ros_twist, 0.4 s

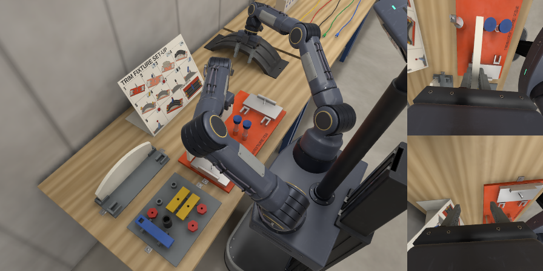R 575 -438 161, -1 43 -90, -100 0 1, 70. L 439 -8 231, 0 0 -100, -100 0 0, 15. Base. Camera 62 595 1046, 35 -48 -80, -81 -58 -1

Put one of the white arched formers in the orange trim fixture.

right_twist: {linear: {x: 0.001, y: -0.001, z: -0.001}, angular: {x: 0.00, y: 0.00, z: 0.00}}
right_gripper: {position: 0.070}
left_twist: {linear: {x: -0.004, y: -0.263, z: -0.034}, angular: {x: 0.00, y: 0.00, z: 0.00}}
left_gripper: {position: 0.000}
cmd_vel: {linear: {x: 0.000, y: 0.000}, angular: {z: 0.000}}
